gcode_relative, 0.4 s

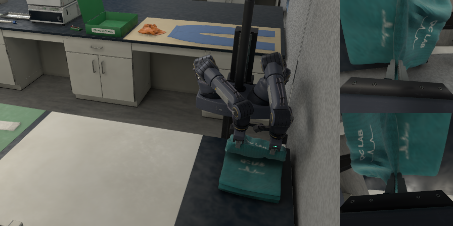R 568 51 176, -22 0 -98, 98 -2 -22, 5. L 572 204 175, -28 0 -96, -96 3 28, 7. Base. Camera 1856 63 1128, -82 -22 -53, -26 97 0

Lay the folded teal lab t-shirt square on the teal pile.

T1 G91 G1 X15.2 Y-0.5 Z-13.4 A0.2 B-2.5 C-0.3 S4.2
T2 G91 G1 X16.3 Y-0.6 Z-13.7 A0.2 B-1.3 C0.0 S4.9
